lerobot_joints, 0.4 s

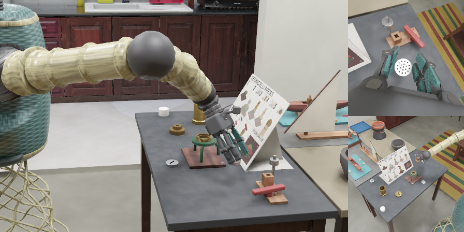R joints 116 51 47 115 60 78 119, 753 -377 117, 38 -47 -80, -77 -63 0, 44. Torso joints 597. Camera 78 -1743 791, 30 89 -34, 95 -31 2
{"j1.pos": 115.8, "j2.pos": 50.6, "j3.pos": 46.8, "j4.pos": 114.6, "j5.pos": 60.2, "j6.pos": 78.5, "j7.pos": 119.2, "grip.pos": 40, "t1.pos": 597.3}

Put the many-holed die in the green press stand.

{"j1.pos": 117.1, "j2.pos": 45.0, "j3.pos": 50.0, "j4.pos": 119.4, "j5.pos": 62.3, "j6.pos": 77.4, "j7.pos": 117.4, "grip.pos": 31, "t1.pos": 597.2}
